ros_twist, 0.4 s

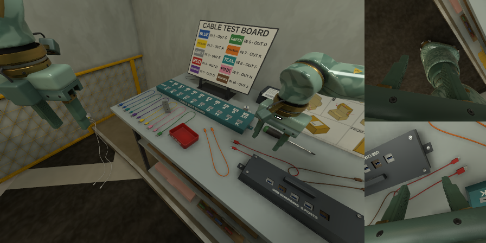R 463 -245 138, -1 0 -100, 75 67 -1, 55. L 383 264 265, 0 -1 -100, 0 -100 1, 56. Base. Camera 172 4 474, 74 4 -68, 5 -100 0

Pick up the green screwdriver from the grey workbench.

right_twist: {linear: {x: 0.147, y: -0.207, z: -0.039}, angular: {x: -0.01, y: -0.02, z: -1.63}}
right_gripper: {position: 0.056}
left_twist: {linear: {x: -0.003, y: 0.144, z: 0.028}, angular: {x: 0.00, y: 0.00, z: -0.01}}
left_gripper: {position: 0.056}
cmd_vel: {linear: {x: 0.000, y: 0.000}, angular: {z: 0.000}}
